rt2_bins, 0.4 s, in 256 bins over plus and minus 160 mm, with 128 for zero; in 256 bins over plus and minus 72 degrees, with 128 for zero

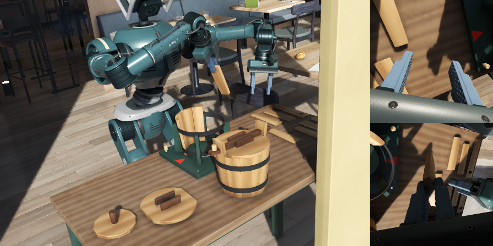R 361 81 323, -15 44 -89, -36 81 46, 11. L 420 255 189, 9 -25 -96, -54 -83 17, 52. Base. Camera 1504 -810 756, -77 49 -41, 58 81 -11

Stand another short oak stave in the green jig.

0 112 119 133 87 113 137 255 168 153 68 149 137 172 135 128 128 128
